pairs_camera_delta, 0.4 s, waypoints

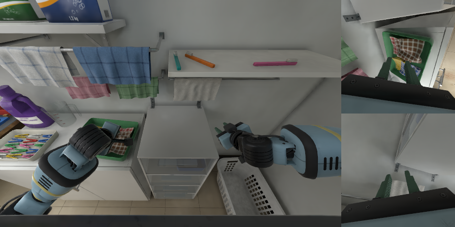R 237 65 531, -5 -20 98, -86 51 6, 35. L -249 101 508, -18 13 98, -36 91 -19, 34. Base. Head 0 43. Camera 1397, 0 -73 -68

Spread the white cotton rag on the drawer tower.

R: position x=+17 y=-21 z=+13 rotation rx=+2.2 ry=-12.4 rz=+0.5 | L: position x=+46 y=-31 z=+2 rotation rx=+13.3 ry=+7.6 rz=+21.8 | base forward=+0 left=+0 turn_left=+0.0 | head pan=-0.1 tilt=+0.0
